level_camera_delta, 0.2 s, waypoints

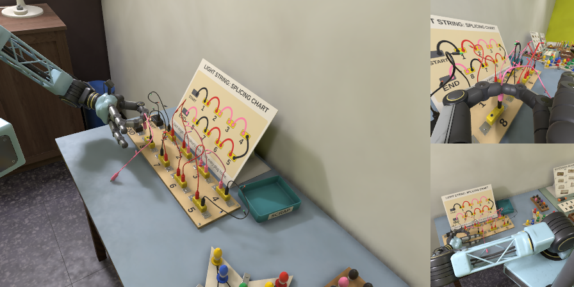R -194 624 914, 94 12 -32, -32 1 -95, 0, tips 0 -12 158, 30 119 162, 0 7 160, -30 116 163. Base. Camera 751, 5 61 79, 100 -9 0

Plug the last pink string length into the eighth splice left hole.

R511524514500499501500t500502499i500501499m500495497r500500500
